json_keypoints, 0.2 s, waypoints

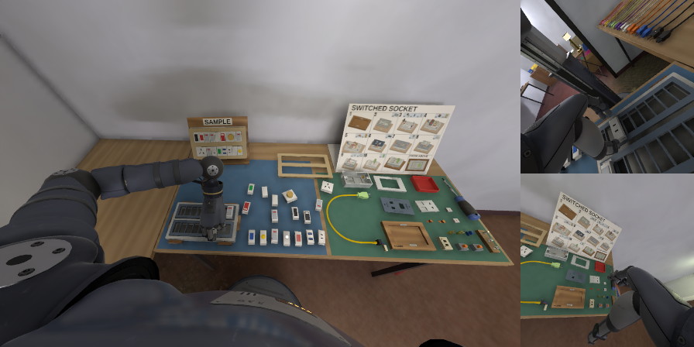R 360 -470 351, 0 0 -100, 97 -25 0, 96, tips 15 -12 123, 21 106 124, 4 106 125, -13 107 122, -28 104 102. L 299 224 59, -1 -2 -100, 98 18 -2, 47, tips 15 -16 124, 24 -78 125, 6 -78 125, -10 -42 57, -21 -41 53. Base. Camera 122 17 656, 59 14 -80, 23 -97 0
{"right": {"points": [359.8, -469.6, 471.2, 303.7, -455.4, 351.1, 416.2, -483.9, 351.3], "thumb": [15.0, -12.0, 123.1], "index": [21.1, 105.6, 124.2], "middle": [4.0, 106.3, 125.3], "ring": [-12.5, 106.7, 121.6], "little": [-28.1, 104.4, 102.2]}, "left": {"points": [300.1, 226.9, 178.9, 331.7, 230.1, 58.4, 265.7, 218.4, 59.4], "thumb": [15.2, -15.7, 124.1], "index": [23.7, -77.7, 125.4], "middle": [6.1, -77.7, 125.3], "ring": [-9.7, -42.1, 57.5], "little": [-21.3, -41.2, 52.5]}, "base": [0.0, 0.0, 0.000]}

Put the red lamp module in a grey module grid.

{"right": {"points": [359.7, -470.1, 471.0, 303.7, -455.9, 350.9, 416.1, -484.4, 351.1]}, "left": {"points": [303.8, 185.2, 198.1, 339.6, 189.1, 78.1, 268.3, 176.7, 78.2], "thumb": [15.2, -13.8, 124.1], "index": [23.7, -80.8, 125.4], "middle": [6.0, -80.7, 125.2], "ring": [-9.7, -41.1, 61.5], "little": [-21.3, -39.7, 55.5]}}
